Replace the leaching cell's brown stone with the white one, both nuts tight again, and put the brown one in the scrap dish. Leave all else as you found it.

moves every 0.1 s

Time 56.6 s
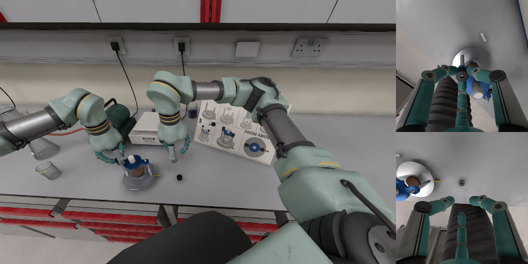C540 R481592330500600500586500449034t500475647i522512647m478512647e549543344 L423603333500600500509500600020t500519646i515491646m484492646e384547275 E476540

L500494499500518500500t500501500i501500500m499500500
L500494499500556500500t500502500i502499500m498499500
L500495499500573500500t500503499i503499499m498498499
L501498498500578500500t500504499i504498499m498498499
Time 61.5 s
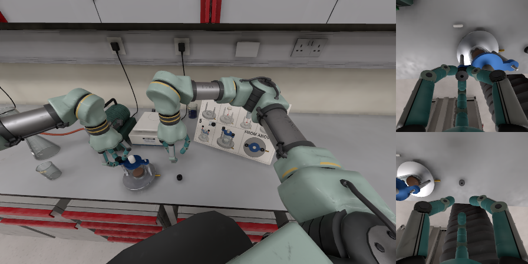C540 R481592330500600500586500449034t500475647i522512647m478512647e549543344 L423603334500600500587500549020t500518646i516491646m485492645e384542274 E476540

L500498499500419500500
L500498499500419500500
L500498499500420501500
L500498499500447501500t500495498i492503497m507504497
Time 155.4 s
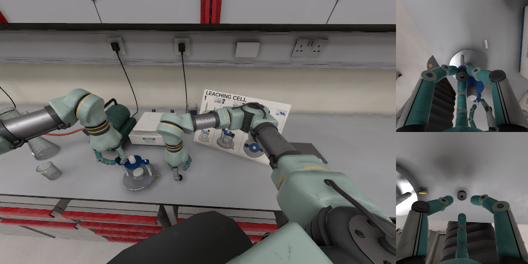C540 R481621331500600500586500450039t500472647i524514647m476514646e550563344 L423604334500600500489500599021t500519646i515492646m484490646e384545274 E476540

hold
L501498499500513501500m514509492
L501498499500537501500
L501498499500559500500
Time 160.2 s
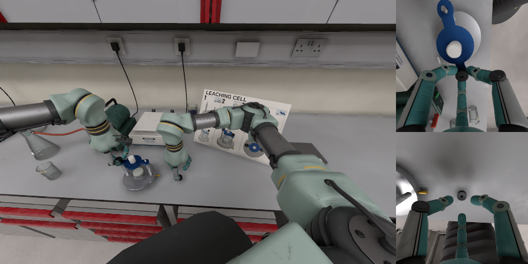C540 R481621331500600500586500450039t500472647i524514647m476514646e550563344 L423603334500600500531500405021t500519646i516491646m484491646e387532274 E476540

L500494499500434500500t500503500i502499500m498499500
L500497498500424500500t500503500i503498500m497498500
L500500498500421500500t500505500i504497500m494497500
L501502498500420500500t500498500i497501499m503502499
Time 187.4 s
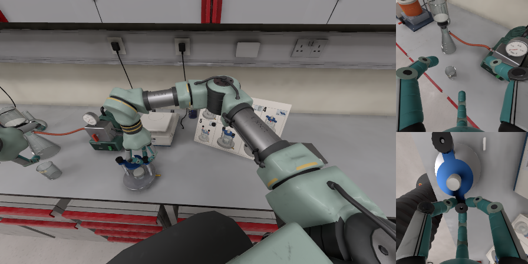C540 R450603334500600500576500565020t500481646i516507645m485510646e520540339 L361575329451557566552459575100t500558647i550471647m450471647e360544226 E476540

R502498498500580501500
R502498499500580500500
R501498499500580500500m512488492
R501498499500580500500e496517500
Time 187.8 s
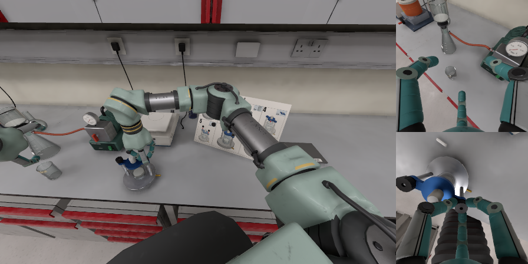C540 R450603334500600500598500482020t500481646i515508645m485510646e520545340 L361575329451557566552459575100t500558647i550471647m450471647e360545226 E476540

R501498499500580500500
R501498499500580501500
R501498499500580500500e497521500
R501498499500580500500
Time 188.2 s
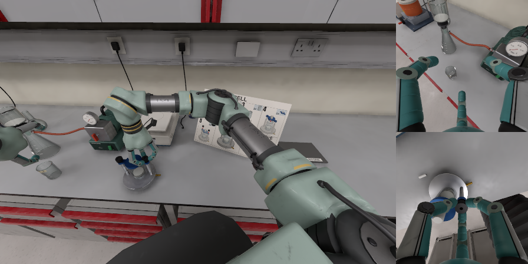C540 R450603334500600500548500412020t500481646i515508645m484510646e520551340 L361574329451557566552459575100t500558647i550471647m450471647e360545227 E476540

R501497500500554500500t500506498i493497497m507494497
R501496500500506500500t500500499i500499500m501500500
R501495500501461500500t500498500i501501500m499501500
R501495500501434500500t500497500i502501500m498501500
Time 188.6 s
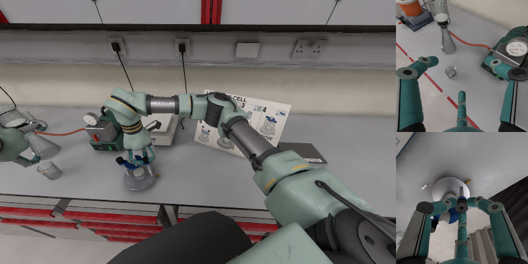C540 R450603334500600500541500409024t500480646i517509646m483511647e520553340 L361575329451557565552459575100t500558647i550471647m450471647e360545227 E476540

R501495499500424500500t500496500i503501499m497502499e500482499
R502496499500421500500i503501499m497502499
R502498499500420500500
R502498500500420500500t500499500i503502500m497501500
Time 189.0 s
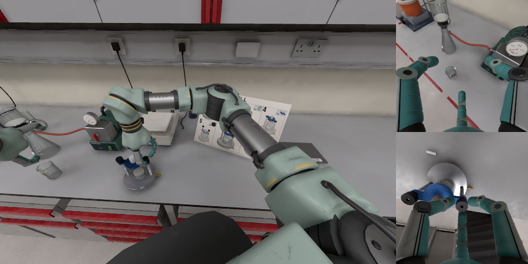C540 R450602334500600500596500473030t500476646i520510645m480512646e520546340 L361575329451557566552459575100t500558647i550471647m450471647e360545227 E476540

R502499499500420500500t500499501i502502501
R502500499500420500500t500498501i502502501m498500501
R501500499500420500500e498490498
R501501499500420500500i501501501
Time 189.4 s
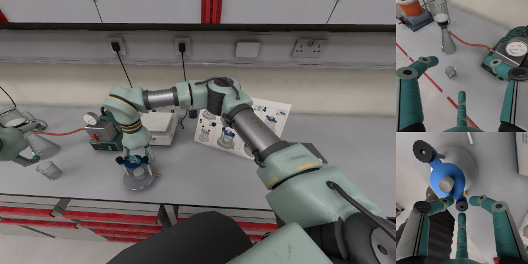C540 R450602334500600501581500558035t500474647i522512646m478513646e520541340 L361575329451557566552459575100t500558647i550471647m450471647e360545227 E476540

R501501500500420500500t500505500i497499501m504498500
R502501500500420500500
R502501499500433500500t500505500i496498500m504498500
R502500499500457500500
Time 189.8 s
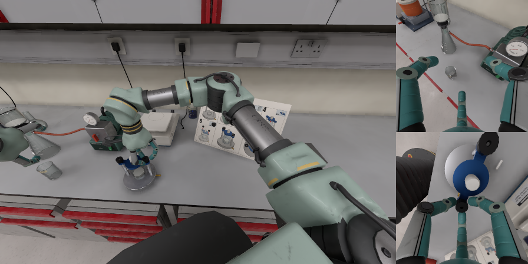C540 R450603334500600501512499599026t500479647i519511647m482511646e520537339 L361575329451557566552459575100t500558647i550471647m450471647e360545227 E476540

R501500499500493500500t500504498i494497497m505497498
R502499499499530500500t500502500i497498500m502498500
R501499499499558500500t500504498i495497498m505497498e499514502
R502498499500573501500t500509496i490494495m510494495
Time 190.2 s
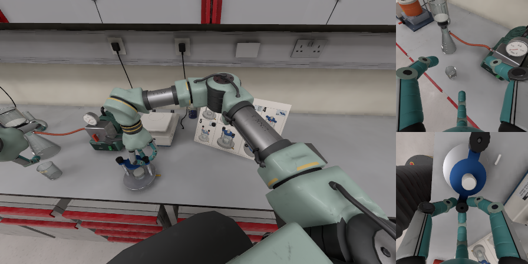C540 R450603334500600500541500591022t500481646i517509646m484510646e520538339 L361575329451557566552459575100t500558647i550471647m450471647e360545227 E476540

R502499500500578500500t500513494i484492491m515491491
R502498500500579500500m514491492
R502498500500580500500
R502498499500580500500e497516501
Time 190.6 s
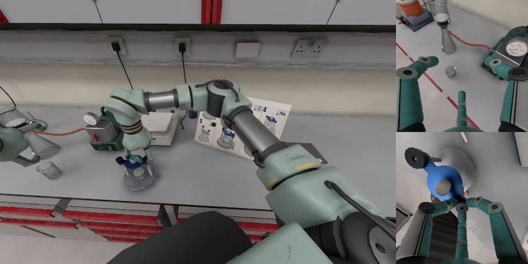C540 R450603334500600500596500526019t500482646i516508645m485509645e520543340 L361575329451557566552459575100t500558647i550471647m450471647e360545227 E476540

R502498499500581500500
R502498499500581500500
R502498499500580500500
R502498499500580500500e496521500
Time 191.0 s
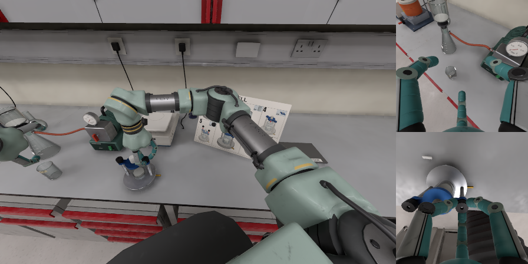C540 R450603334500600500581500441019t500482646i516509645m485509645e520548340 L361575329451557566552459575100t500558647i550471647m450471647e360545227 E476540

R502498499500580500500
R502498499500580500500
Rt500506498i492497497m507495497
R502496499500506500500t500499500i500499500m501500500
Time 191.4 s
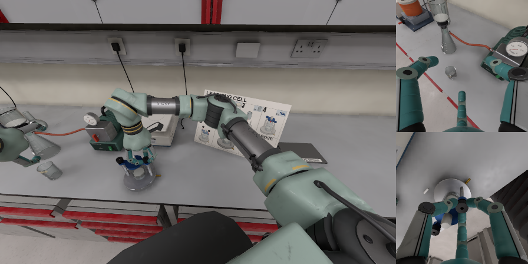C540 R450604334500600500517500402020t500482646i516509646m484509646e520554340 L361575329451557566552459575100t500558647i550471647m450471647e360545227 E476540

R502495499500461500500t500498500i501500500m499501500
R502495499500434500500t500497500i502501500m498501500
R501496500501424500500t500497499i503502499m497502499e500480499
R501497500501421500500t500497500i504502500e500484499
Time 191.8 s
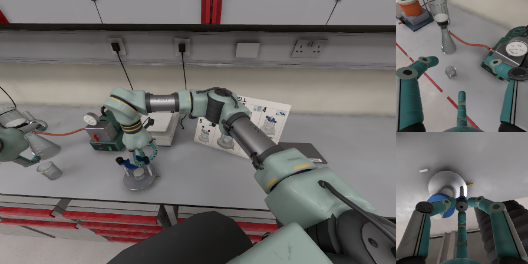C540 R450603334500600500575500434027t500478646i518510645m482511646e520549340 L361575329451557566552459575100t500558647i550471647m450471647e360545227 E476540

R501498500500420500500t500497500m497502500
R501498499500420500500t500497501i503502501
R502499499500420500500m498501501
R502500499500420500500i502501501m498501501
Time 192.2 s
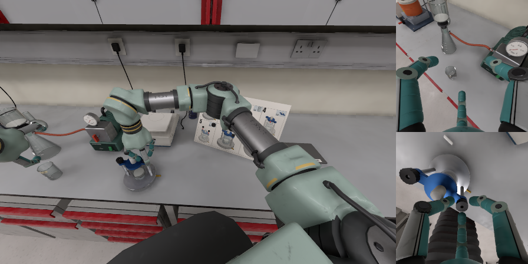C540 R450603334500600500599500517033t500475647i521512646m479512646e520544340 L361576329451557565552459575100t500558647i550471647m450471647e360545227 E476540

R502500499500420500500t500499500e500490498
R502501499500420500500
R501501499500420500500t500505500i496498500m504498500
R501501499500420500500t500505500
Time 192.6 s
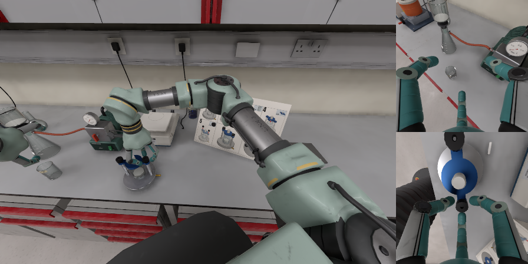C540 R450603334500600500549500587031t500477647i521512647m479512647e520539339 L361575329451557566552459575100t500558647i550471647m450471647e360545227 E476540

R502500500500433500500t500505500i495497500
R502500500500457500500t500501500i499499500m501500500
R502499499500479500500t500504499i494497498m505497498
Rt500509496i489494494m511493495
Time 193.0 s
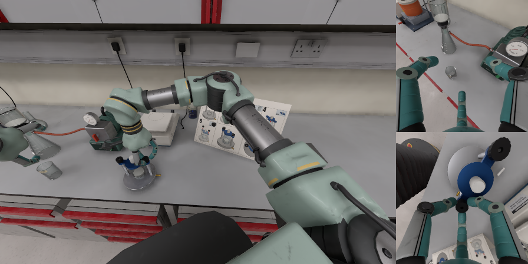C540 R450603334500600500502500600023t500480646i517510646m483510646e520537339 L361575329451557566552459575100t500558647i550471647m450471647e360545227 E476540

Rt500512495i486492492m514492493
Rt500508496i490493494m510494495
R501498499500504501500i491493495m509495496
R501498499500525501500
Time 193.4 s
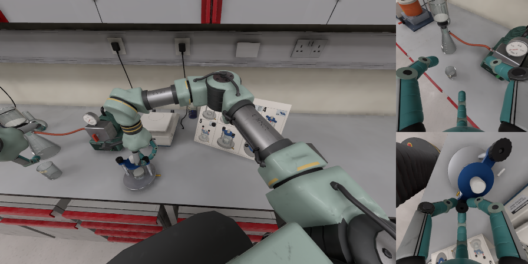C540 R450603334500600500503500600021t500481646i516510646m484509646e520537339 L361575329451557566552459575100t500558647i550471647m450471647e360545227 E476540

R502498499500549501500
R502498499500568500500e499514502
R501498499500576500500
R501498499500579500500t500509496i487495494m509493494
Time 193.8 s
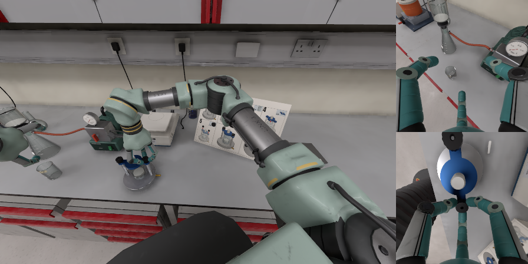C540 R450603334500600500568500573020t500482646i517508646m485510645e520540339 L361575329451557566552459575100t500558647i550471647m450471647e360545227 E476540

R501498500500580500500t500510496i486494493m511492494
R501498500500580501500t500511495i484493492m512491493
R502498500500580500500
R502498500500580500500e497519501
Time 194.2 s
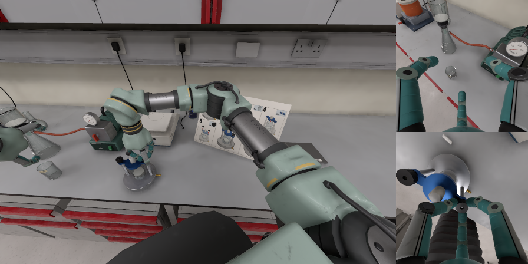C540 R450603334500600500600500493020t500482646i516508646m485509645e520544340 L361575329451557566552459575100t500558647i550471647m450471647e360545227 E476540

R502498500500581500500m513491493
R501498499500581500500
R502498499500581500500
R502498499500580500500
